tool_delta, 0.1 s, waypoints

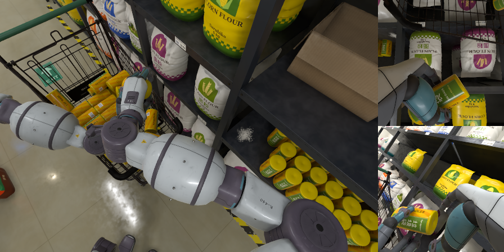R -145 551 409, 10 80 59, 10 -59 80, 80, tips 22 8 153, 30 108 154, 5 109 154. L -199 617 479, 21 -54 82, -70 -67 -26, 51, tips 21 -21 153, 29 -92 155, 6 -93 154. Base. Camera 1675, 1 89 46, 100 -2 0

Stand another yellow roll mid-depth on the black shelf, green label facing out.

R536514491496507503499t500500500i500500499 L501500500500501500486t501478496i500516497m500508498 B500500500
